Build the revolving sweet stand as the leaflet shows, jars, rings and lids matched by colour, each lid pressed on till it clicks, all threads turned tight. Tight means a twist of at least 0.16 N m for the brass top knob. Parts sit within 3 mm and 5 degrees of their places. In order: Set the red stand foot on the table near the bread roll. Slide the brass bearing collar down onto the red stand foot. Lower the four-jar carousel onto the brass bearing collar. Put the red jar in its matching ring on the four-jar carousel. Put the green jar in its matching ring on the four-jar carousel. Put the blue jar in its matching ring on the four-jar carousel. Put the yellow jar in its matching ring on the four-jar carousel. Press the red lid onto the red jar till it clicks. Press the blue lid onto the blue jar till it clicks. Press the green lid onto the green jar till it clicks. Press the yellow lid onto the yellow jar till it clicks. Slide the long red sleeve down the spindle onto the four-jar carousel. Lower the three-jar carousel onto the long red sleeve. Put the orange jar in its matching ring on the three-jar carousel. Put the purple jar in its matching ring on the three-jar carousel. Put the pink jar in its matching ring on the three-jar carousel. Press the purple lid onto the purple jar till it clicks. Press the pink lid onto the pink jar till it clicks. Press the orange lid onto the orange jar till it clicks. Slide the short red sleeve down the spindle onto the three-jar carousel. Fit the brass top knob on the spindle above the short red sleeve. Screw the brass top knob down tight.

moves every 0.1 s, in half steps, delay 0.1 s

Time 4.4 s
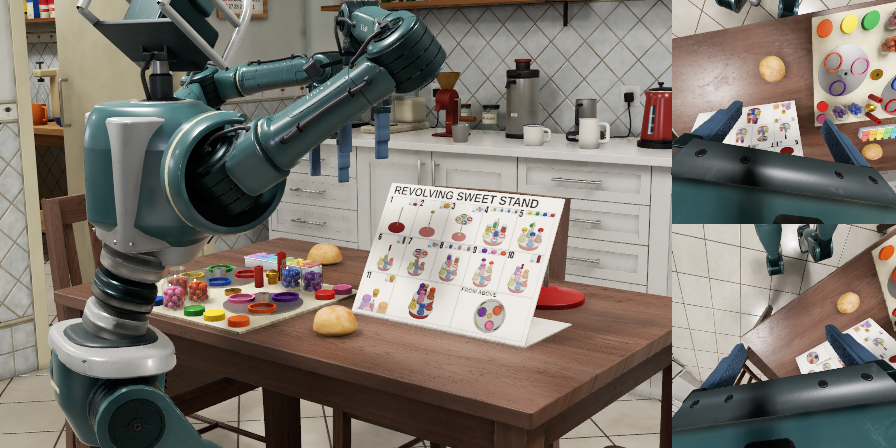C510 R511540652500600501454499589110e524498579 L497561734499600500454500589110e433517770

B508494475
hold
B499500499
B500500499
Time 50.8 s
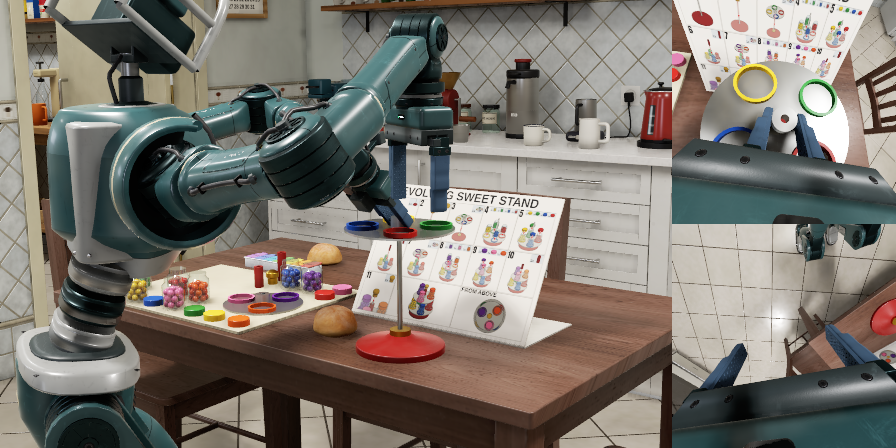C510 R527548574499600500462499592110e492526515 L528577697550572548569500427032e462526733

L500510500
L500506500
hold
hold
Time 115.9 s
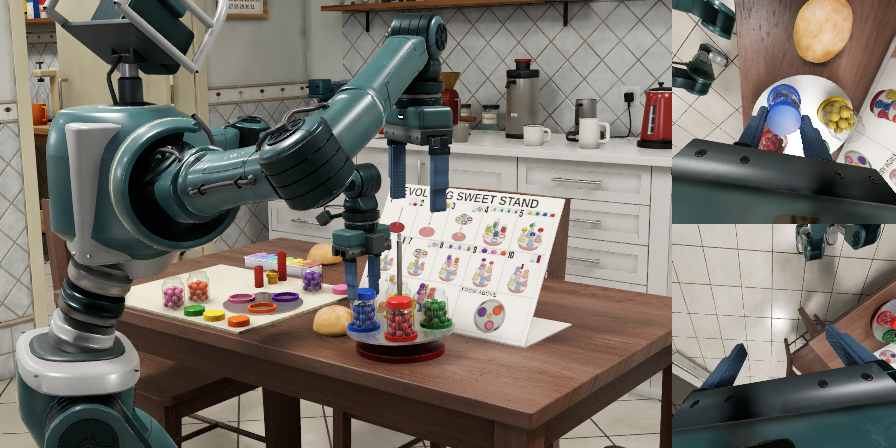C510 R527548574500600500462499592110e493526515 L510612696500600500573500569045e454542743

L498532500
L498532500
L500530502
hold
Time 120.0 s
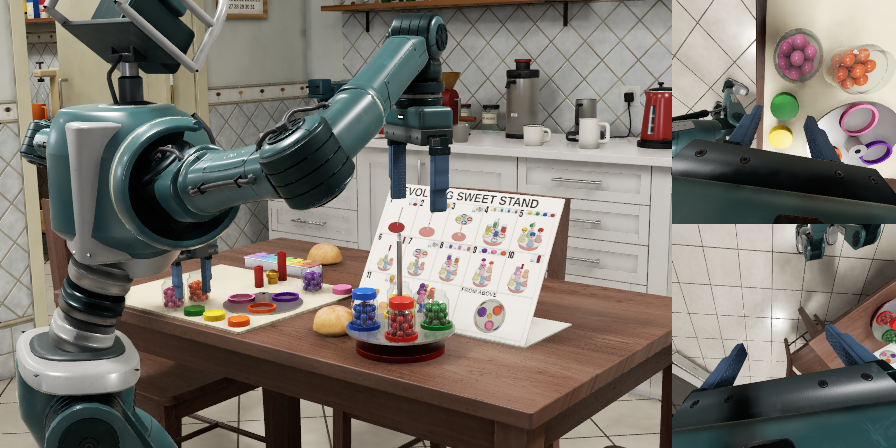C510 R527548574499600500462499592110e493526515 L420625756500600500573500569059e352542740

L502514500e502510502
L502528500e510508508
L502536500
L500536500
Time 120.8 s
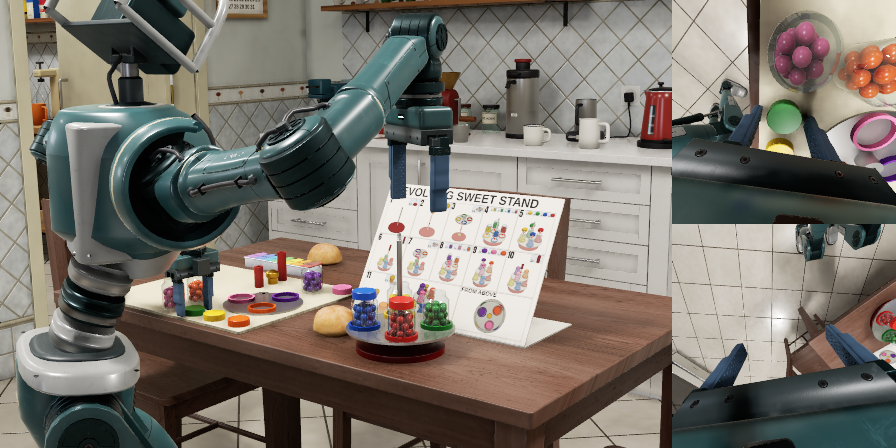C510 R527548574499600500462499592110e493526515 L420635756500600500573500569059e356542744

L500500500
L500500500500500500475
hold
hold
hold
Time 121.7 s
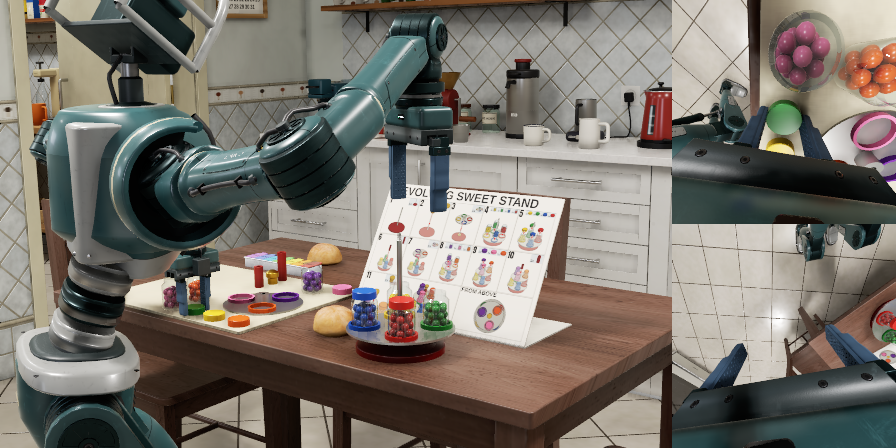C510 R527548574499600500462499592110e493526515 L420634755500600500573500569044e356542744

L558456465
L579454460
L592454464
L602456468
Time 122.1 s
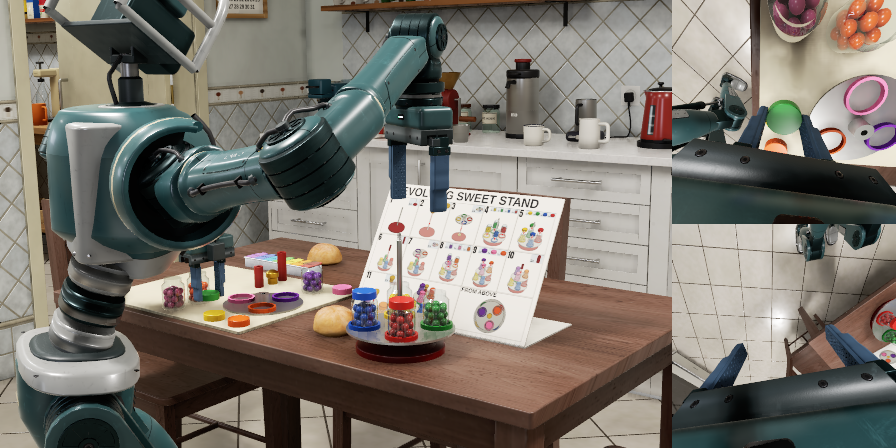C510 R527548574499600500462499592110e493526515 L431624750500600500573500569044e362542748

L604460471
L605462475
L606462479
Re500500500 L606464479e609480522
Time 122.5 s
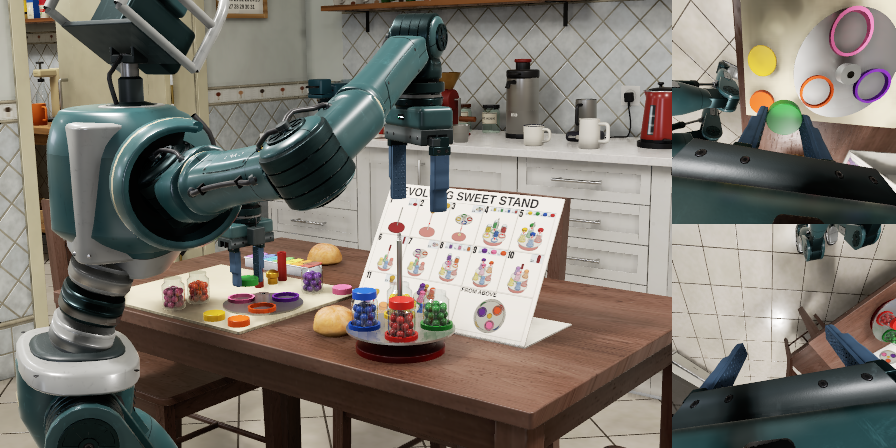C510 R527548574499600500462499592110e493526515 L453615744499600500573500569044e382542757

L606466479e609476513
L606468479500500498500e605480504
L607472475e607482495
L607472473e606484487
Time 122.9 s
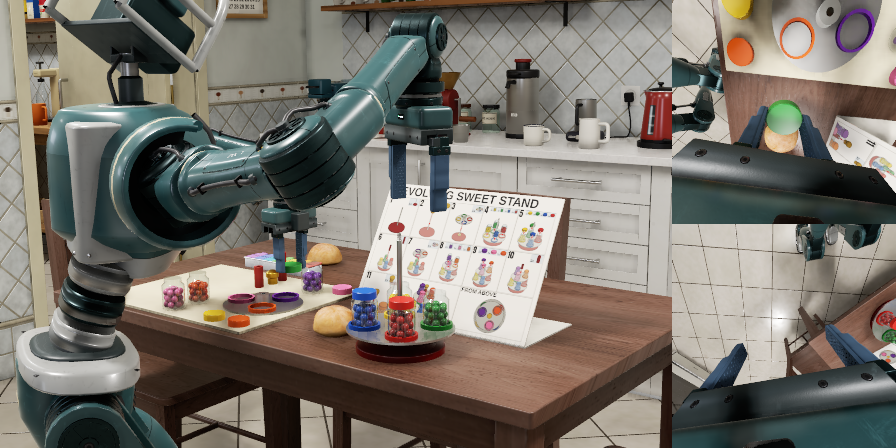C510 R527548574500600500462499592110e493526515 L476608739499600500573500569044e406538761

L606474469e604486480
L607478463e606484469
L604480459e604486461
L602480453
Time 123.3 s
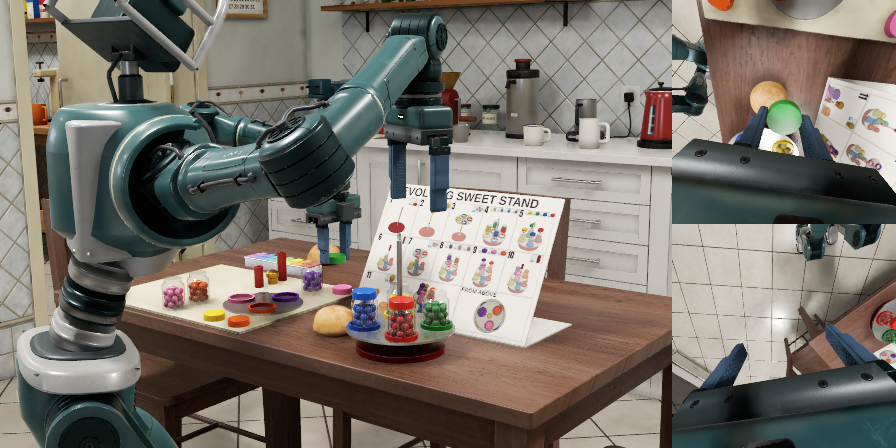C510 R527548574500600500462500592110e493526515 L499603733499600500573501569044e429534756

L599484446
L593492439
L592494433
L586498426
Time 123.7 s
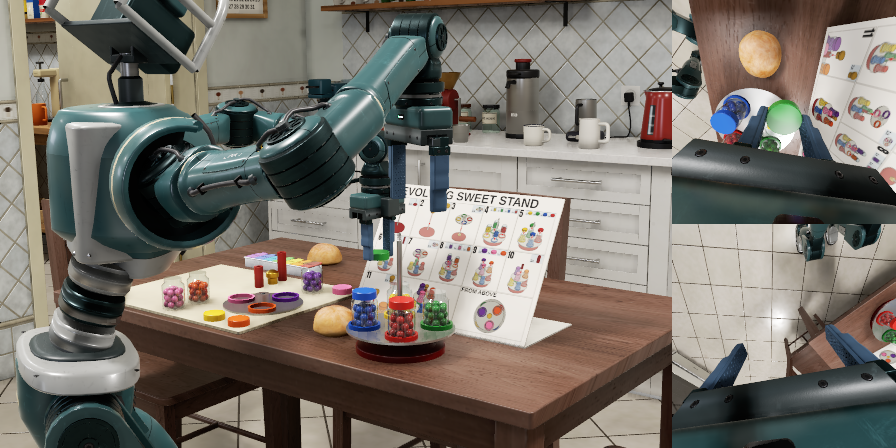C510 R527548574499600500462499592110e493526515 L520599722499600500573501569044e450534745

L577502420e573504423
L568504418e565504421
L560504419e557508420
L541508436e538510439
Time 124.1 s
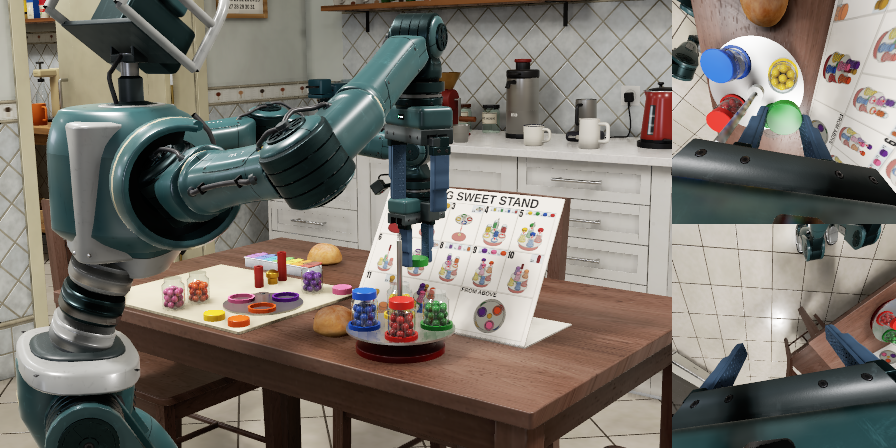C510 R527548574500600500462500592110e493526515 L537599705500600500573501569044e467535728

L524506458
L510504479
L503502493
hold
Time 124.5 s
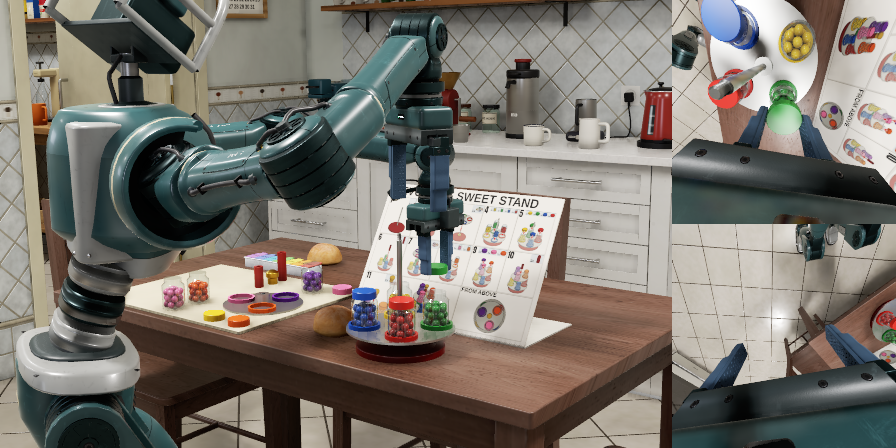C510 R527548574499600500462499592110e493526515 L544600695500600500573500569044e473537719

hold
L500514500
L502530500
L502536500
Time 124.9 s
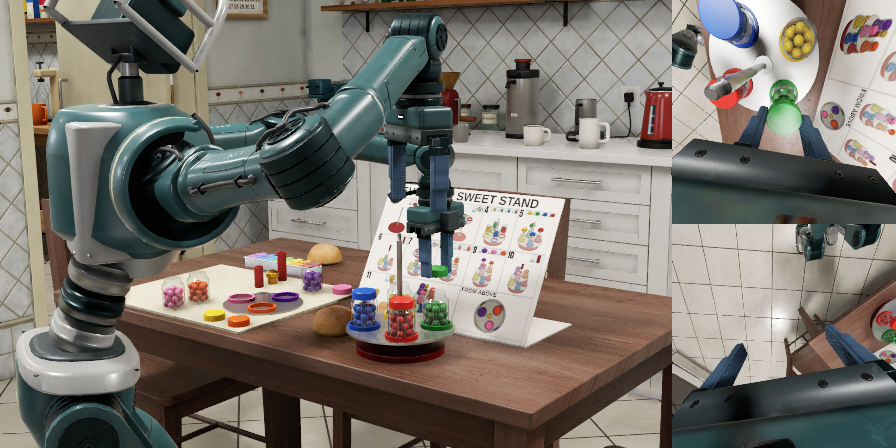C510 R527548574499600500462499592110e493526515 L544602695500600500573500569044e473538719

L500534498
L500528500
L500522500
L500520500
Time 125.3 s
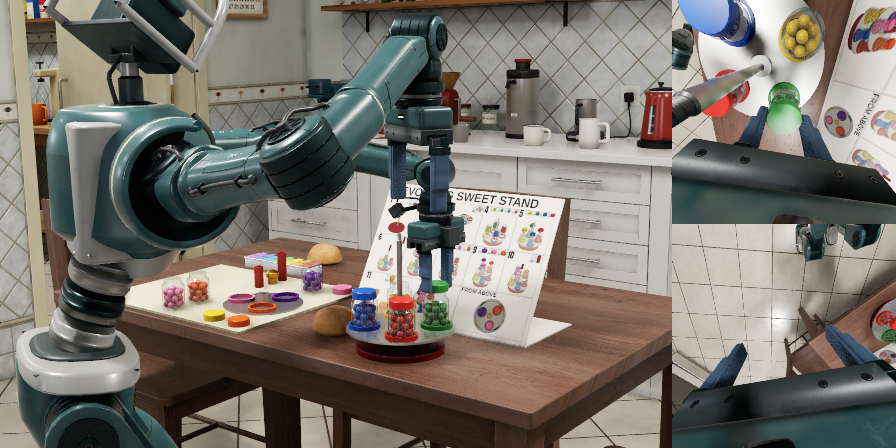C510 R527548574499600500462499592110e493526515 L544609695500600500573500569044e474542718

L500520500
L500520500
L500520500
L498528500
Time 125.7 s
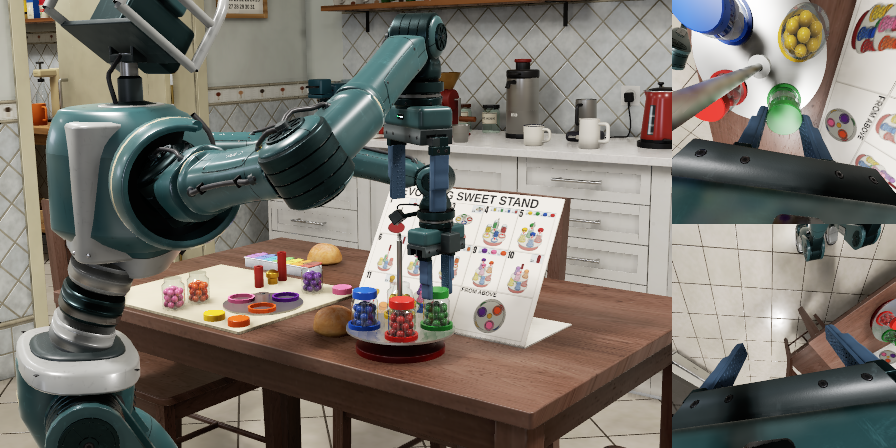C510 R527548573500600500462499592110e493526515 L544612695500600500573500569044e474543717

L496532501
hold
L497530503
hold
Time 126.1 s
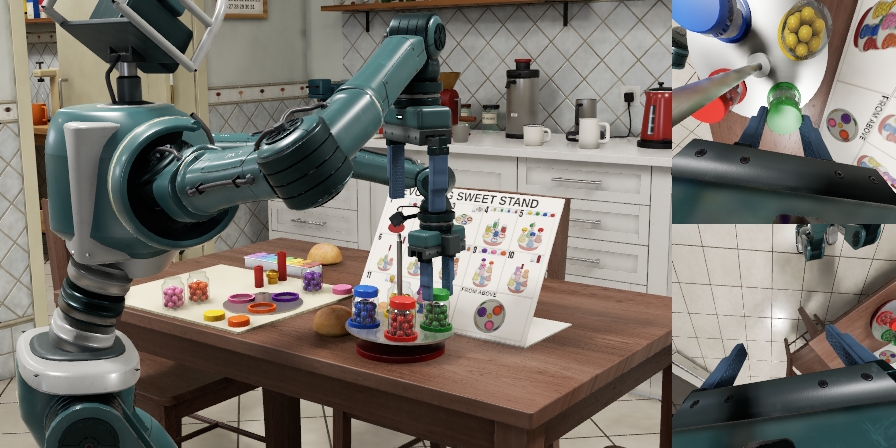C510 R526548573500600501462499592110e492526515 L544613694500600499573500568044e474544717

hold
L497520503
L497510503
L497502503
L497496503502500502514e500486500
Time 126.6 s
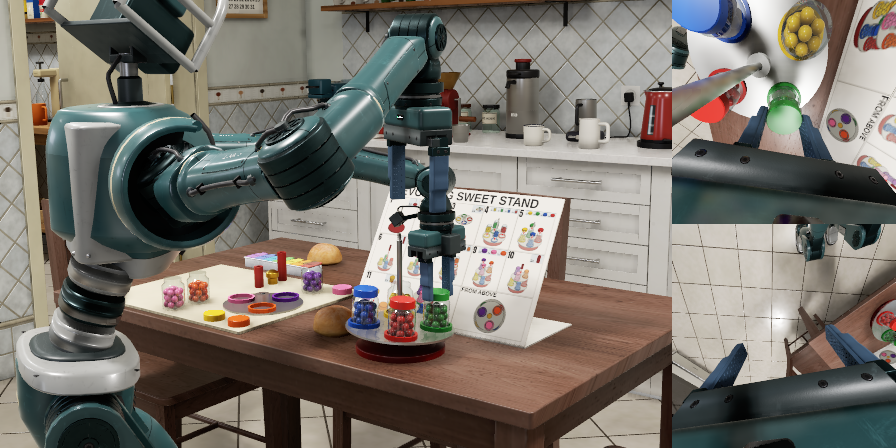C510 R527548573499600500462499592110e493526515 L544612694500600499573500568044e474544717

Le502488498
L500496500
hold
L500494500
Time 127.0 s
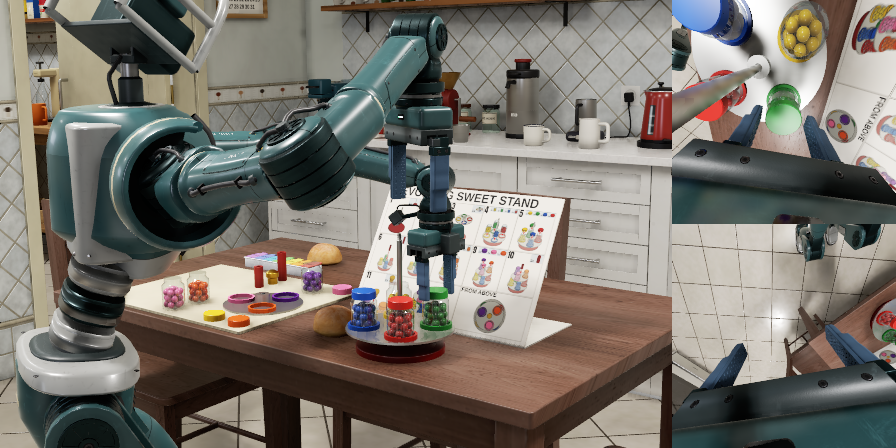C510 R527548574499600500462499592110e493526515 L544612695500600500573500569058e474543717

L500478500
L498458500
L493430497
L485412495
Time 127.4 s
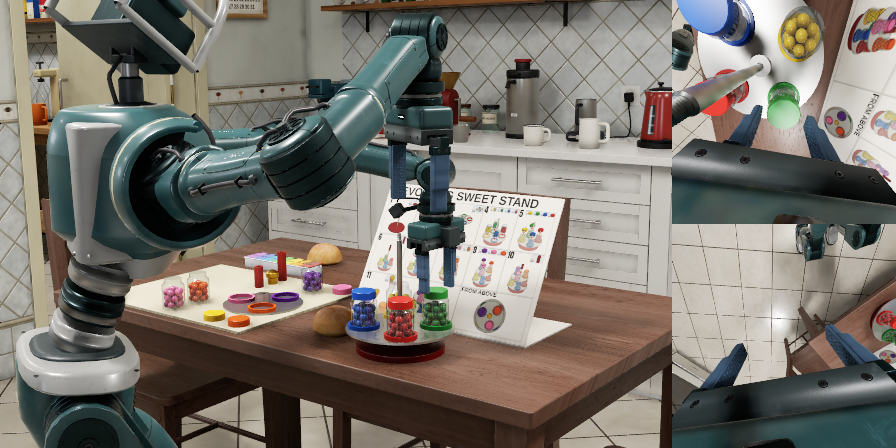C510 R527548574499600500462499592110e493526515 L544607695500600500573500568058e474540718

L470402494
L452406494e468440540
L433418500
L416436508
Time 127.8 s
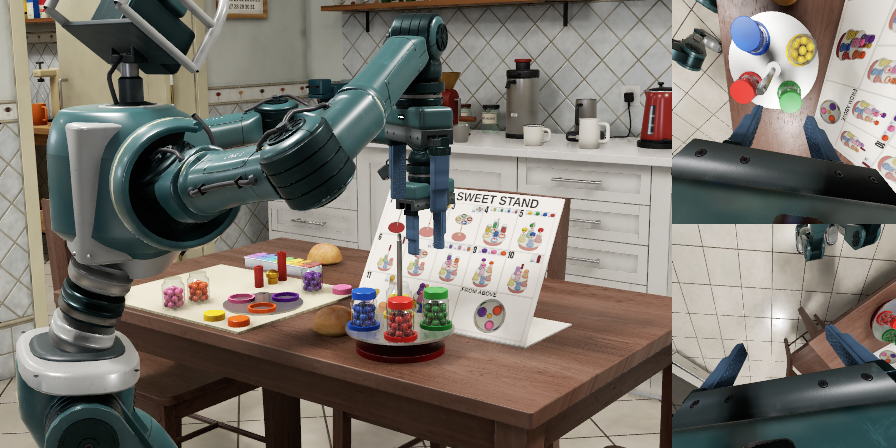C510 R527548574499600500462499592110e493526515 L538587693500600500573500568058e469529724

L404458521
L398478530
L398496540498502500500e419490571
L399510546498504502500
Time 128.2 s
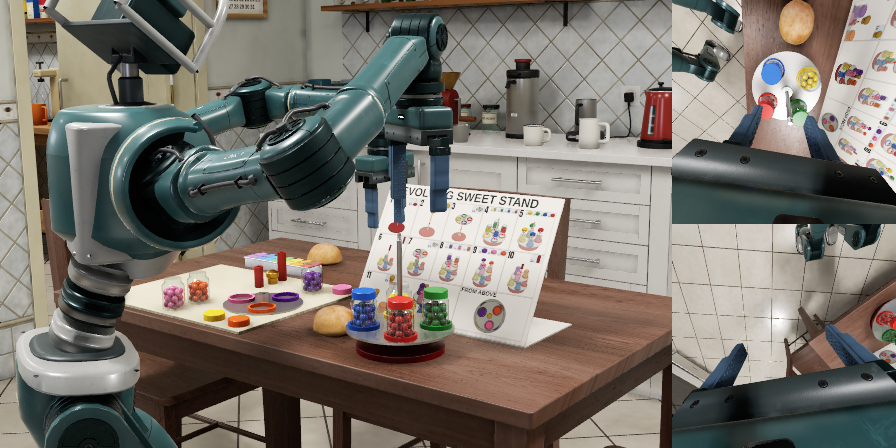C510 R527548574499600500462499592110e493526515 L518577697501600501573499568058e456523739

L402522550498504502500
L407530553
L410536556500504502500
L412540558
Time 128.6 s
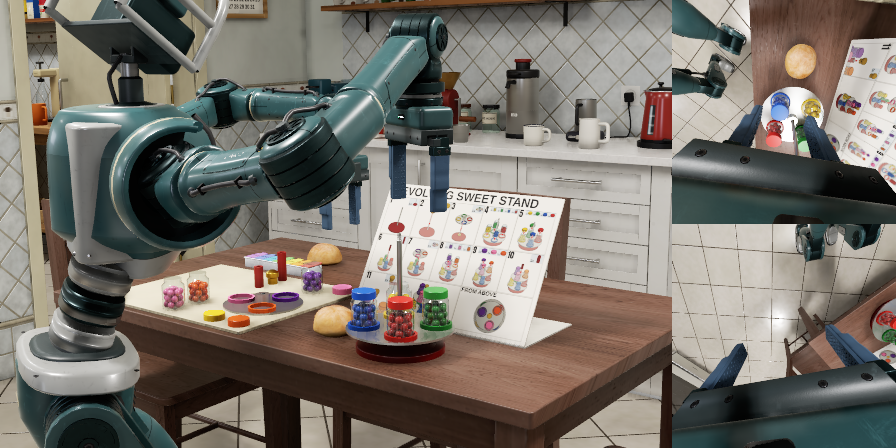C510 R527548574499600501462499592110e493526515 L497581707501600500575500567058e437525752

L414544557500504502500
L416546557500504502500
L416550557500504502500e396528518
L420552556500504500500
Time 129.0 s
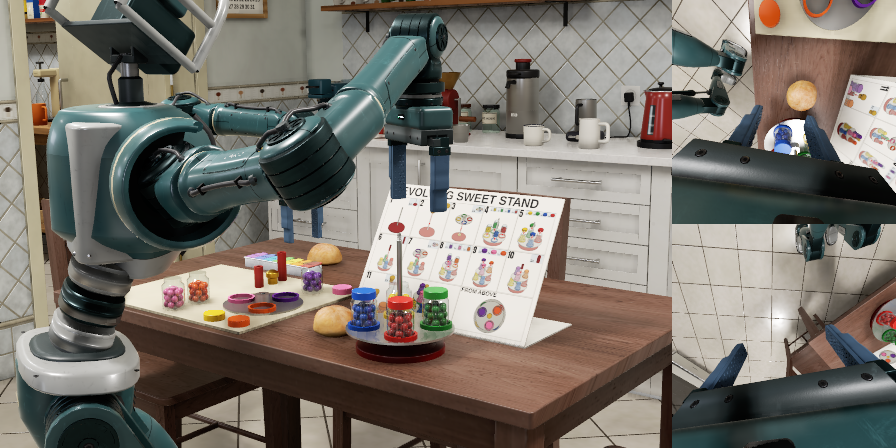C510 R527548574499600501462499592110e493526515 L479590719500600500577500564058e416532759

L422554556500504500500
L420556554
L421556552500504500500
L421560550
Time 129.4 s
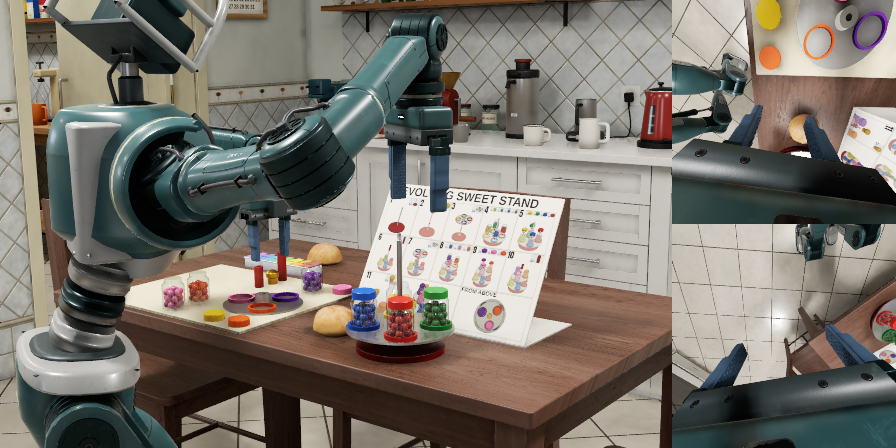C510 R527548574499600500462499592110e493526515 L461601731500600500578500562058e393538760

L422562547500504502500
L421564544500504502500
L426562538502504500500
L431558531e438506466
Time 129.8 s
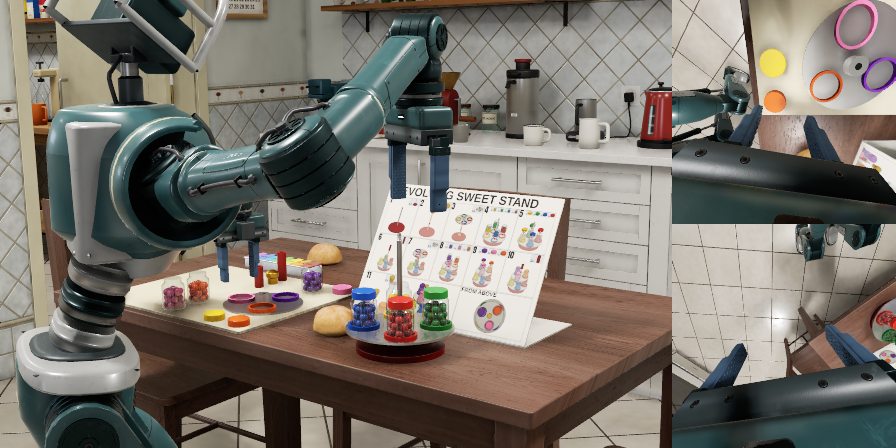C510 R527548574499600500462499592110e493526515 L444615741500600499580501560058e373542754

L445546520500502500500e453506473
L466530511500502500500e472504484
L482516504
hold
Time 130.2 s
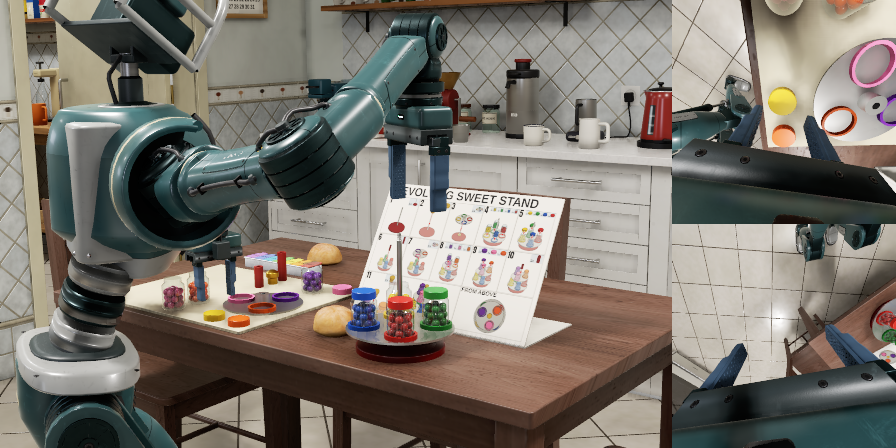C510 R527548574499600500462499592110e493526515 L433624745500600500581500558058e363543748

L500500500
hold
L500502500
L500512500
L500526500
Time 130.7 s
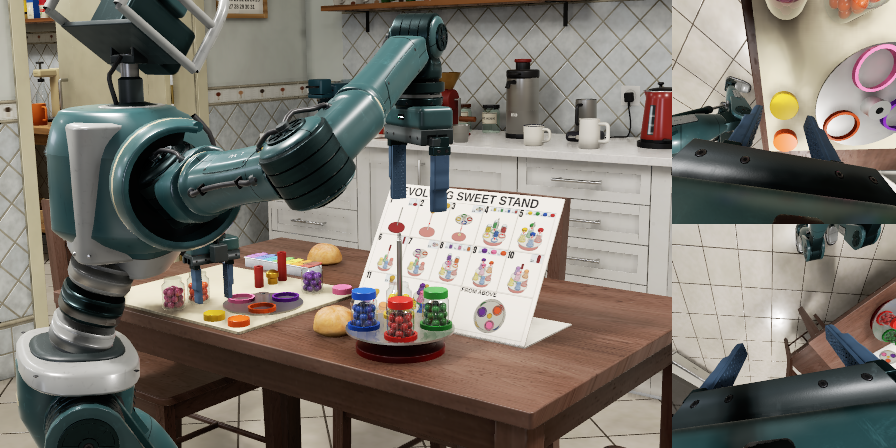C510 R527548574499600500462499592110e493526515 L432626746500600500581500558058e362543748

L500534500
L500536500
L500530500
L500524500
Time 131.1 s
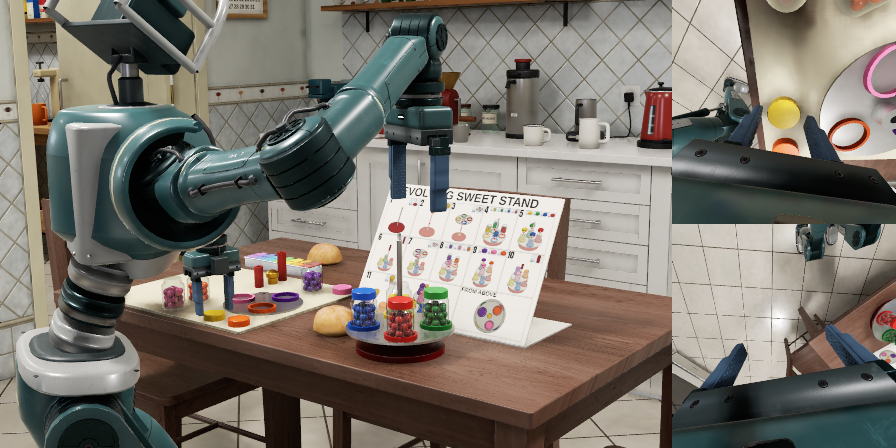C510 R527548574499600500462499592110e493526515 L432633746500600500581500559058e365543750

L500512500
hold
hold
L500500500500500500475
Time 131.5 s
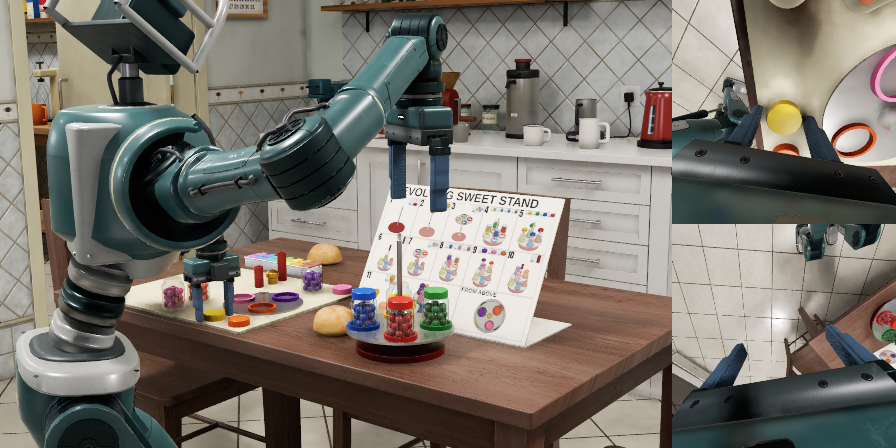C510 R527548574499600500462499592110e493526515 L432635746500600500581500558058e367543751

hold
hold
hold
hold
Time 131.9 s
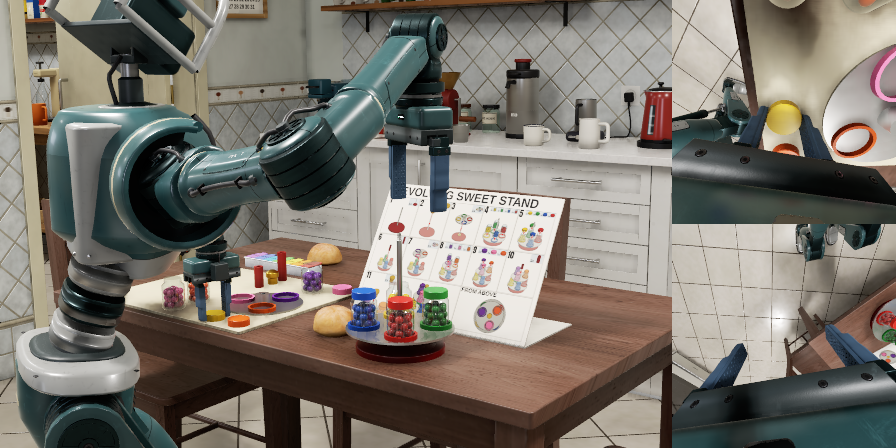C510 R527548574499600500462499592110e493526515 L432635746500600500581500558045e367543751

hold
L502496500
L504484499
L511468496
L532452487
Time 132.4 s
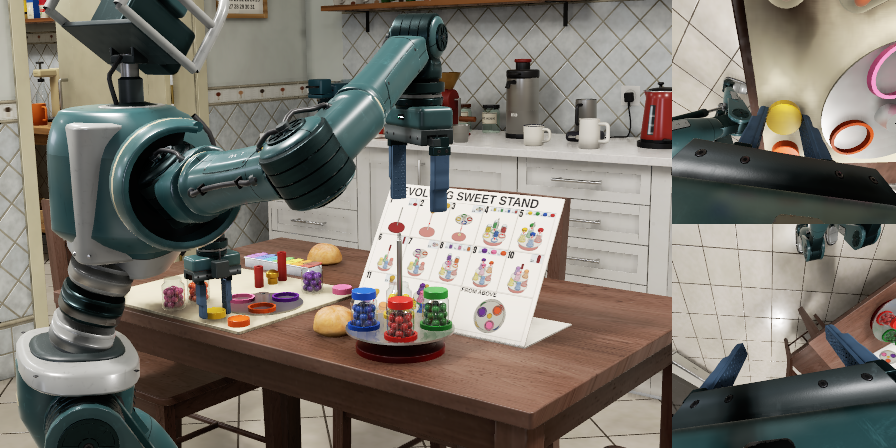C510 R527548574499600500462499592110e493526515 L432633745500600500581500559044e367543751

L555446478
L576452471
L591458468
L597468467
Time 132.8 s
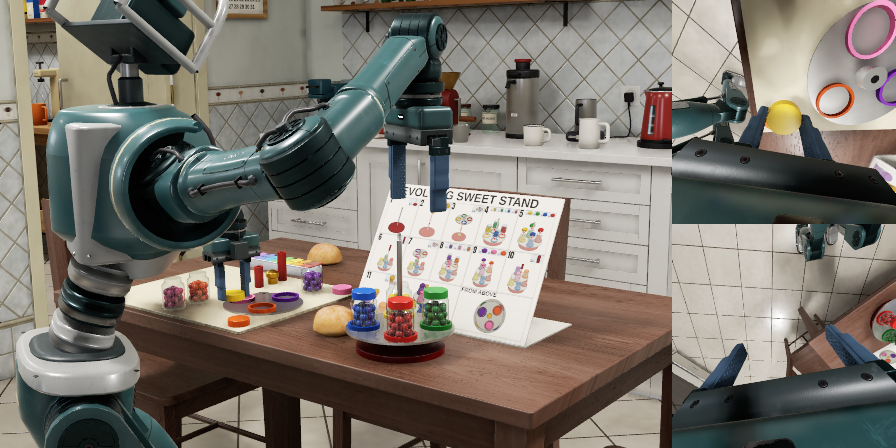C510 R527548574499600500462499592110e493526515 L445622741500600500581500558044e374543754

Re500500500 L601474466e614484527
L603478464e621480519
L603480466e620480507
L601482464
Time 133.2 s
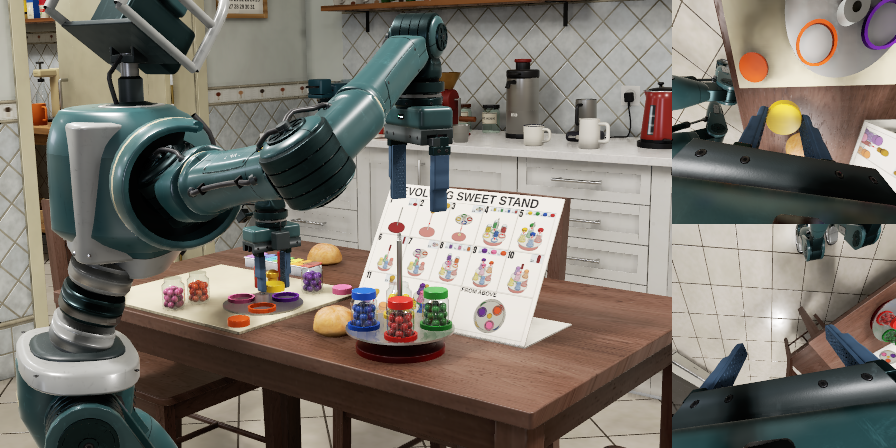C510 R527548574500600500462499592110e493526515 L467617733500600500581500558044e398540760

L601480464
L601480464
L599478464
L599476464
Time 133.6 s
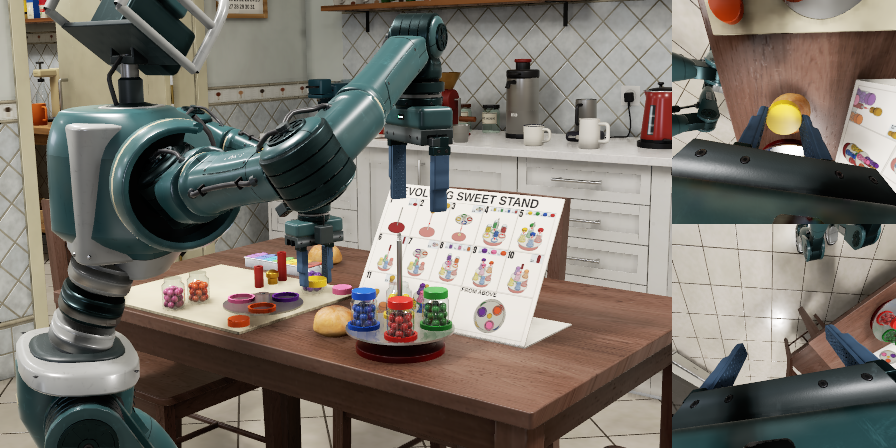C510 R527548574499600500462499592110e493526515 L489612726500600500581500558044e422537759

L599474464
L599472464e589488456
L598470462e584488451
L591468466e575488449
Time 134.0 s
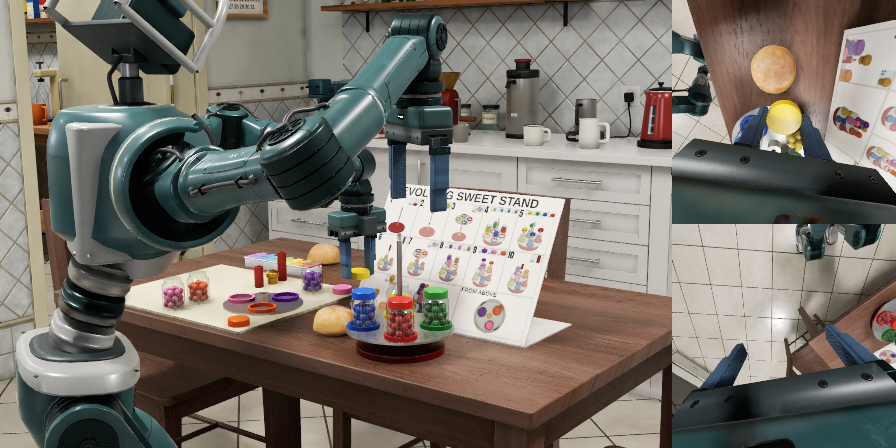C510 R527548574500600500462500592110e493526515 L510607719500600500581500558044e442535751

L584470470
L563476478
L541484483
L521492491
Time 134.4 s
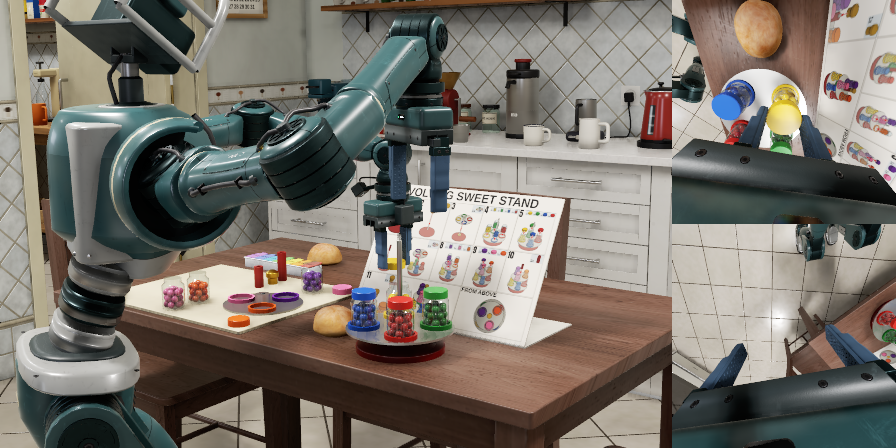C510 R527548574499600500462499592110e493526515 L526601713500600500581500558044e457534740

L506498499
hold
hold
hold
L498516500
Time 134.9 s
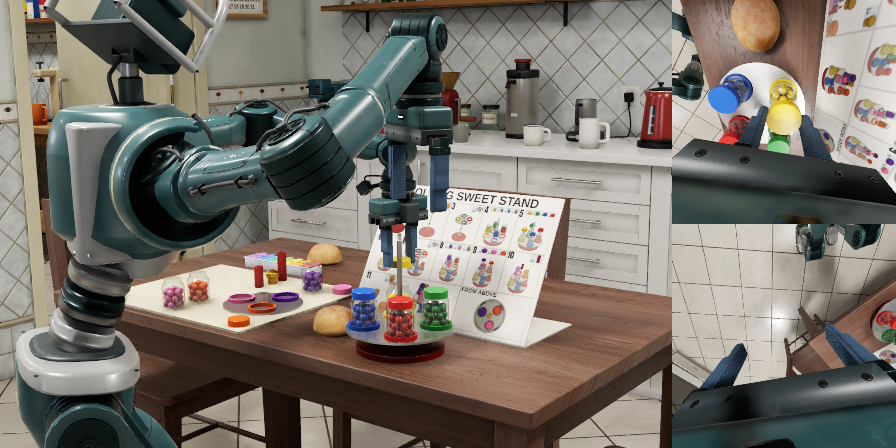C510 R527548574499600500462499592110e493526515 L527600712500600500581500558044e459534738

L498530500
L498536500
L500534500
L500528500
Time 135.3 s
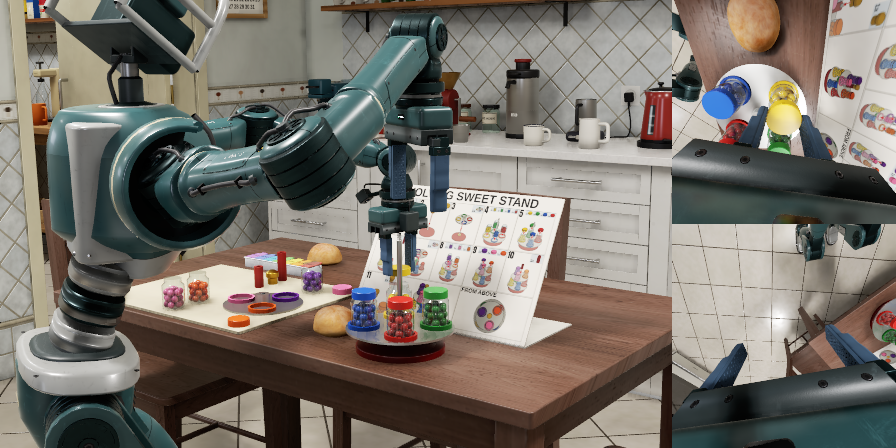C510 R527548574499600500462499592110e493526515 L527605712500600500581500558044e459536739

L500522500
L500518500
L500520500
L500520500
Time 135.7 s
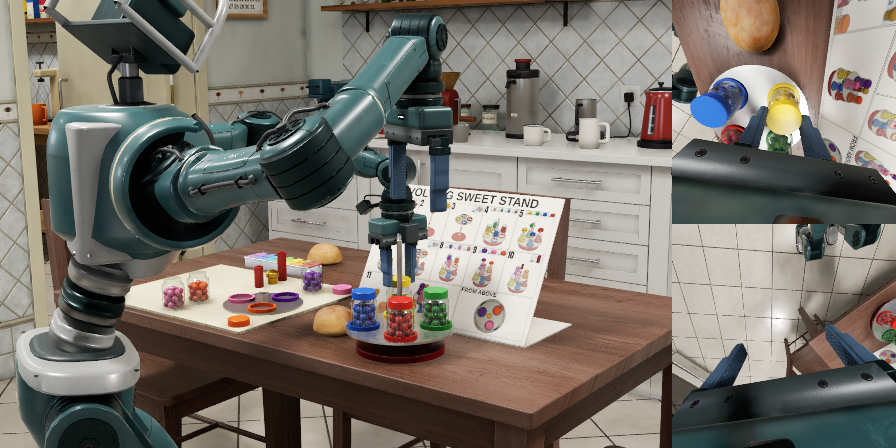C510 R527548574499600500462499592110e493526515 L527611712500600500581500558044e459539738

L500520498e504506499
L498528498e503506497
L498532498
hold
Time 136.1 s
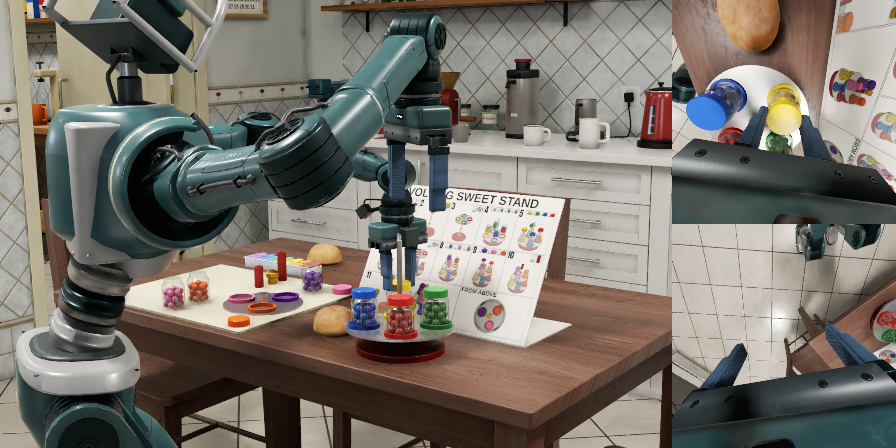C510 R526548573500600501462499592110e493526515 L527612712500600500581500558044e459540738

L498532498
hold
hold
L498522498
L498512498
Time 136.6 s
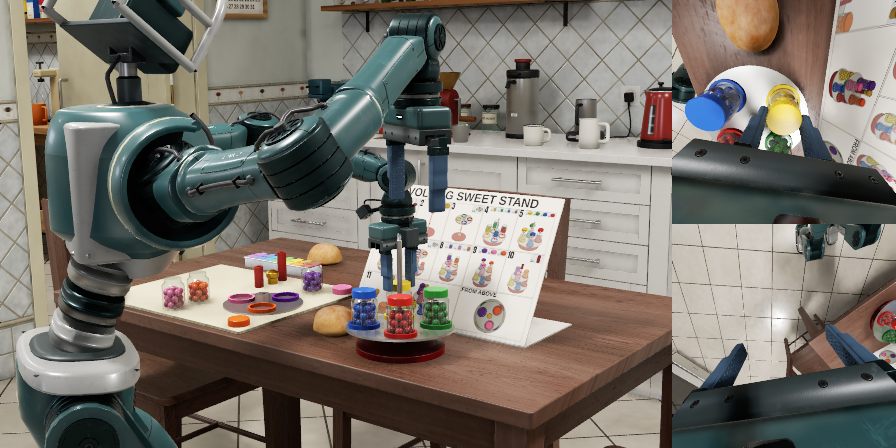C510 R526548573500600501462499592110e493526515 L527612713500600500581500559044e459540738

L498504498
L498498498500500500515
L498496498
hold
